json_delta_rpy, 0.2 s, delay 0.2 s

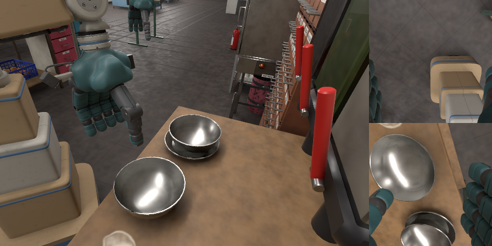R 378 -519 184, 10 -19 -98, -39 90 -21, 105, tips 0 -69 180, 43 62 184, 14 62 184, -14 62 184, -43 62 184. L 653 242 225, 0 0 -100, 0 -100 0, 156, tips 0 97 180, 43 -93 183, 14 -93 183, -14 -93 183, -43 -93 183. Camera 331 -955 497, 37 73 -57, 91 -42 6

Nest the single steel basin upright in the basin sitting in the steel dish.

{"right": {"position": {"x": 0.3, "y": -0.1, "z": -4.1}, "rotation": {"roll": -0.1, "pitch": 0.0, "yaw": 0.7}, "grip": 0.45, "thumb": {"thumb_x": 0.0, "thumb_y": 6.2, "thumb_z": 0.0}, "index": {"index_x": 0.0, "index_y": -7.5, "index_z": -0.1}, "middle": {"middle_x": 0.0, "middle_y": -7.5, "middle_z": -0.1}, "ring": {"ring_x": 0.0, "ring_y": -7.5, "ring_z": -0.1}, "little": {"little_x": 0.0, "little_y": -7.5, "little_z": -0.1}}}
